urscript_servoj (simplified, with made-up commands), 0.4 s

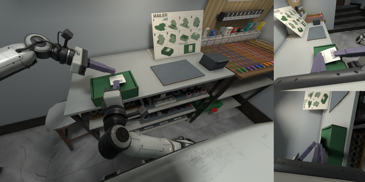R joints 16 -1 -62 124 122 93 -43, 467 -33 101, 97 -16 -20, -20 -1 -98, 0. L joints 88 32 -88 78 -48 54 -58, 548 -27 114, 0 -82 -57, -100 -1 0, 0. Torso joints 221. Base. Head -18 49. Camera 144 -24 407, 62 -20 -76, -31 -95 0
right: servoj([0.2869, -0.0089, -1.0903, 2.1681, 2.1301, 1.6171, -0.7587])
right: rq_move(254)
left: servoj([1.5400, 0.5509, -1.5295, 1.3569, -0.8349, 0.9505, -1.0078])
left: rq_move(255)
set_torso([0.221])
set_base([0.000, 0.000, 0.0000])
set_head([-0.3131, 0.8563])

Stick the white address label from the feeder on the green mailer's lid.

right: servoj([0.2665, 0.0152, -1.0960, 2.1529, 2.1225, 1.5928, -0.7188])
right: rq_move(255)
left: servoj([1.4948, 0.5411, -1.5357, 1.3545, -0.8521, 0.9167, -1.0331])
set_base([0.000, 0.000, -0.0002])
